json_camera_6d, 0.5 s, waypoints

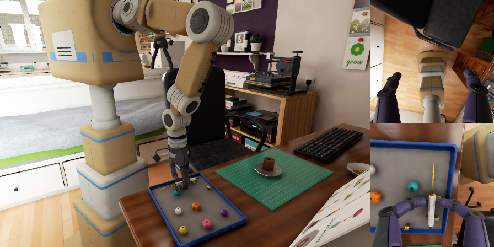R -20 205 742, 2 94 33, -44 -29 85, 21, tips 0 -19 130, 0 18 131. L -126 -297 1175, 2 94 33, 75 20 -63, 126, tips 0 75 146, 0 -74 147. Base. Camera 451, -2 -94 -33
{"right": {"position": [-0.020, 0.205, 0.742], "rotation": [-0.900, 0.164, -0.405, -0.436, -0.286, 0.853], "gripper": 0.021, "thumb": [0.000, -0.019, 0.130], "index": [0.000, 0.018, 0.131]}, "left": {"position": [-0.126, -0.297, 1.175], "rotation": [0.666, -0.256, 0.701, 0.746, 0.205, -0.634], "gripper": 0.126, "thumb": [0.000, 0.075, 0.146], "index": [0.000, -0.074, 0.147]}, "base": [0.000, 0.000, 0.000]}

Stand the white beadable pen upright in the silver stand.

{"right": {"position": [-0.020, 0.205, 0.742], "rotation": [-0.899, 0.164, -0.405, -0.436, -0.285, 0.853], "gripper": 0.003, "thumb": [0.000, -0.010, 0.130], "index": [0.000, 0.008, 0.131]}, "left": {"position": [-0.126, -0.297, 1.175], "rotation": [0.666, -0.257, 0.700, 0.746, 0.204, -0.634], "gripper": 0.126, "thumb": [0.000, 0.075, 0.146], "index": [0.000, -0.074, 0.147]}, "base": [0.000, 0.000, 0.000]}
